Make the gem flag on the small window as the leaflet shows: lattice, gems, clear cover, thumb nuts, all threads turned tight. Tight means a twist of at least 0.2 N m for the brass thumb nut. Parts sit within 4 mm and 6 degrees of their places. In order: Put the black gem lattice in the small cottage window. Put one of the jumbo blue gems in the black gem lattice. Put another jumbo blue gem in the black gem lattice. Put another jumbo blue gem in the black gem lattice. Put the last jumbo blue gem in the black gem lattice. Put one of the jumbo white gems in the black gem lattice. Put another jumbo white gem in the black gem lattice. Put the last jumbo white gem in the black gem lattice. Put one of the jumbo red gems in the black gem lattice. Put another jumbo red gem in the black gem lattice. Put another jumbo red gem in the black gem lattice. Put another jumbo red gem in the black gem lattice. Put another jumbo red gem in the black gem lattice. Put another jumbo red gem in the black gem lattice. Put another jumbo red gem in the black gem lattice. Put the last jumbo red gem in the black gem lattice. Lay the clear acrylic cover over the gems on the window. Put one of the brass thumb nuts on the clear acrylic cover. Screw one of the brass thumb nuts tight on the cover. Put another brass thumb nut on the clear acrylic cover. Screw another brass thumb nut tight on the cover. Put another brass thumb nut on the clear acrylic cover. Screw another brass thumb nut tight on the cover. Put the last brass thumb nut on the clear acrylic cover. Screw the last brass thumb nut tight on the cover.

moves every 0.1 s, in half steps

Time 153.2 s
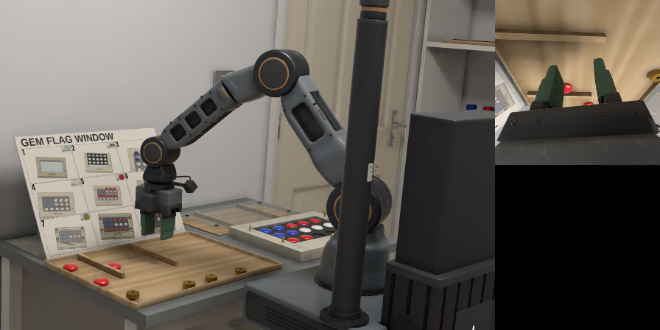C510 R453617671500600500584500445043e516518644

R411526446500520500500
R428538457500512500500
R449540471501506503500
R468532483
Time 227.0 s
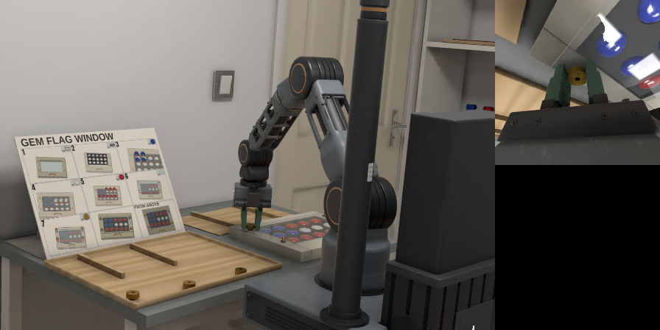C510 R511624732500600500600500501024e539521672

R498500499500542500500
R498500499500542500500
R498500499500542500500
R498500499500540500500
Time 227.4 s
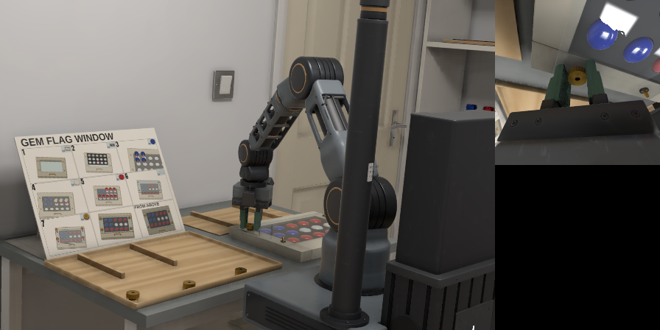C510 R512624732500600500595500470024e539521672

R498500499500542500500
R498500499500542500500
R498500499500542500500
R498500499500542500500
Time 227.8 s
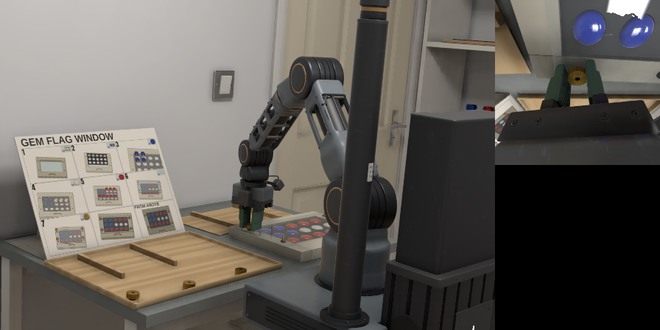C510 R512624732500600500581500442024e539521672

R498500499500542500500
R498500499500542500500
R498500499500542500500
R498500499500542500500
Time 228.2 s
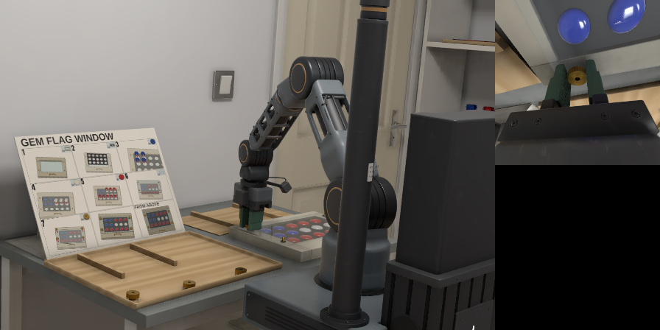C510 R512624732500600500560500420024e539521672

R498500499500542500500
R500500500500494500500
R500500500500478500500
hold
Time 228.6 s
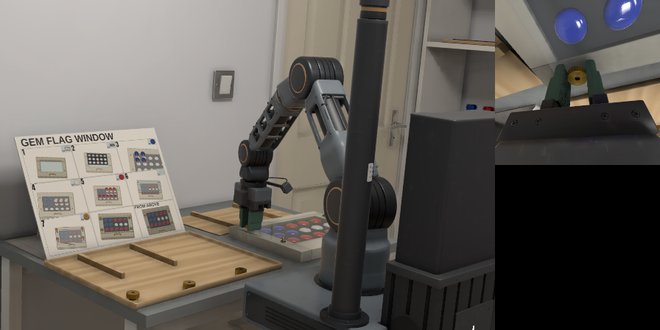C510 R511624732500600500558500419024e539521672

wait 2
R500500500500506500500
R500500500500514500500
R500500500500524500500
R500500500500528500500
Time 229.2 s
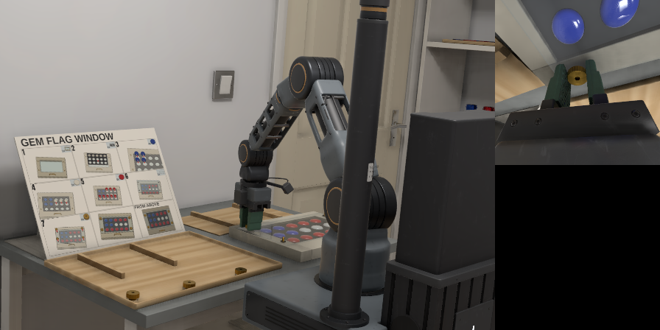C510 R511624732500600500552500414024e539521672

R500500500500528500500
R500500500500522500510
R500500500500514500500
hold
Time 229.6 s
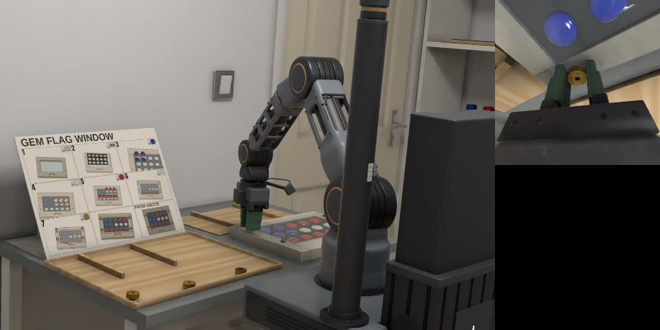C510 R511624732500600500539500408024e539521672

hold
hold
hold
R500496500
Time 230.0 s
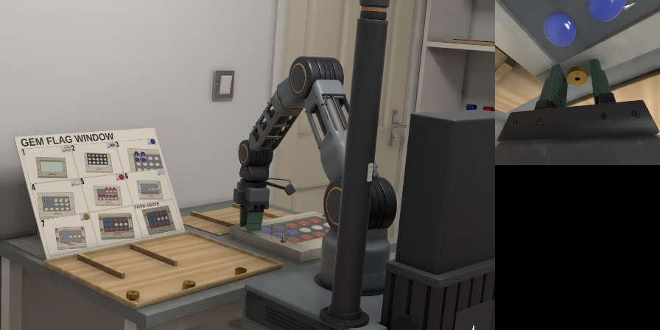C510 R511624732500600500538500407034e539521672

R499484497500498500500
R496468488500492500500
R488462461500476500500
R478468432500458500500
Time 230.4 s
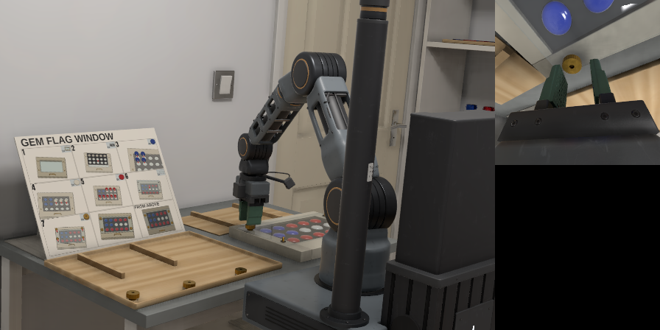C510 R510619728500600500545500411034e540517667

R471482414500444500500
R468494404500438500500
R465500400498436499500
R465500397498434499500
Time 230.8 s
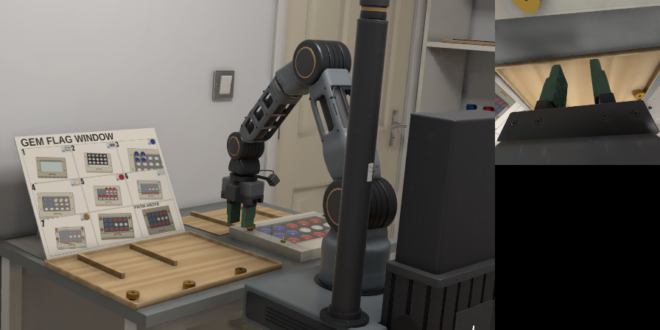C510 R503617708500600501579500439034e540511655

R467500399499434502500
R465500397499434502500
R467500399498436499500
R467500399498436499500
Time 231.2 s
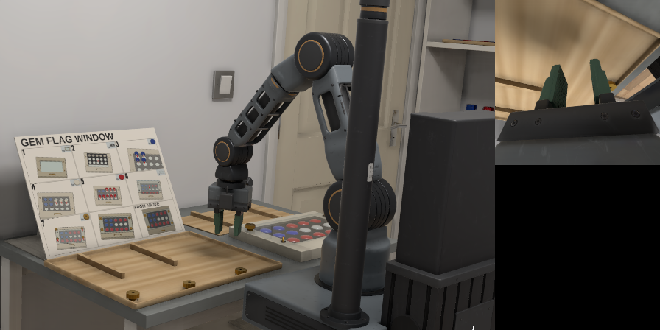C510 R495616686500600501599500483034e540507645

R465500397499434502500
R465500400499434502500
R465500400498436499500
R465500397498434499500
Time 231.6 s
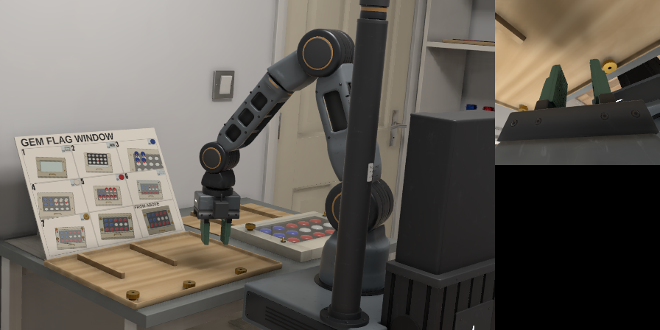C510 R488616665500600501595500531034e540505637

R464504395498436499500
R465510397497442501500
R467526409497456501500
R473538425499472502500
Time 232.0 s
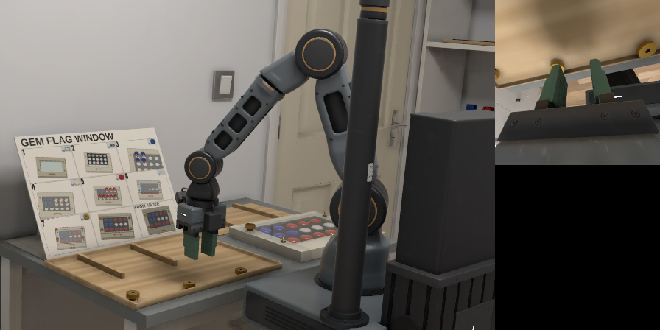C510 R480619643500600500574499567034e535506631

R480538443499486502500
R487530462
R492516483
R496506495498500499500
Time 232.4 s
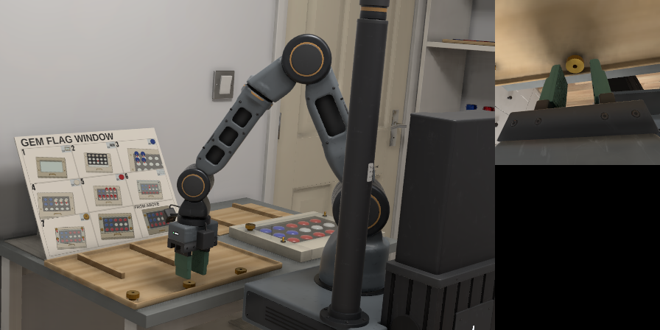C510 R477625635500600500570500571034e529509628

hold
R500500500500500500500
hold
R502500501
